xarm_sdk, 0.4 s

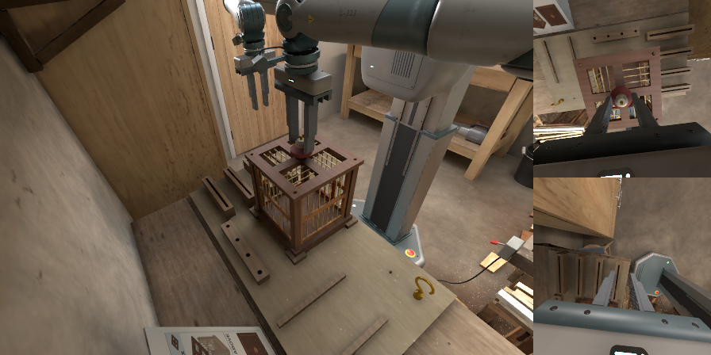R 469 -233 246, 0 0 -100, -100 -8 0, 32. L 535 109 292, 0 0 -100, 7 -100 0, 46. Base. Camera 826 526 623, -31 -69 -65, -87 48 -9
right.set_servo_cartesian([469.4, -232.6, 246.3, -179.8, 0.2, -85.7])
right.set_gripper_position(215)
left.set_servo_cartesian([534.8, 109.0, 292.3, 179.9, 0.0, 4.0])
left.set_gripper_position(304)
base.move(0.0, 0.0, 0.0)

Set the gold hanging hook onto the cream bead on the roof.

right.set_servo_cartesian([469.8, -232.6, 246.1, -179.8, 0.1, -85.7])
left.set_servo_cartesian([532.6, 116.9, 326.1, 179.5, -0.1, 6.5])
base.move(0.1, 0.0, 0.0)
